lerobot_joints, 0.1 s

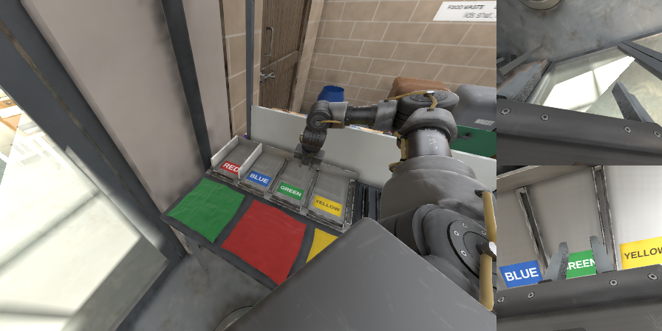R joints 106 70 -119 106 -76 -16 5, 459 -562 119, 15 -26 -95, -87 -50 0, 34. L joints -9 129 18 129 -67 33 146, 355 436 335, 0 0 -100, 0 100 0, 110. Torso joints 798. Base. Head -32 43. Camera 121 -44 643, 62 -38 -68, -52 -85 0
{"right_j1.pos": 105.7, "right_j2.pos": 69.8, "right_j3.pos": -119.0, "right_j4.pos": 105.7, "right_j5.pos": -76.2, "right_j6.pos": -16.1, "right_j7.pos": 5.0, "right_grip.pos": 31, "left_j1.pos": -8.9, "left_j2.pos": 129.3, "left_j3.pos": 18.3, "left_j4.pos": 129.2, "left_j5.pos": -67.3, "left_j6.pos": 32.9, "left_j7.pos": 145.6, "left_grip.pos": 100, "t1.pos": 797.9, "forward.pos": 0.0, "left.pos": 0.0, "turn_left.pos": 0.0, "pan.pos": -31.6, "tilt.pos": 42.9}

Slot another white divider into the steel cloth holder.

{"right_j1.pos": 107.0, "right_j2.pos": 77.4, "right_j3.pos": -118.5, "right_j4.pos": 110.0, "right_j5.pos": -78.1, "right_j6.pos": -18.0, "right_j7.pos": 1.9, "right_grip.pos": 31, "left_j1.pos": -8.9, "left_j2.pos": 129.2, "left_j3.pos": 18.3, "left_j4.pos": 129.2, "left_j5.pos": -67.4, "left_j6.pos": 32.9, "left_j7.pos": 145.6, "left_grip.pos": 100, "t1.pos": 797.9, "forward.pos": 0.0, "left.pos": 0.0, "turn_left.pos": 0.0, "pan.pos": -31.5, "tilt.pos": 42.9}
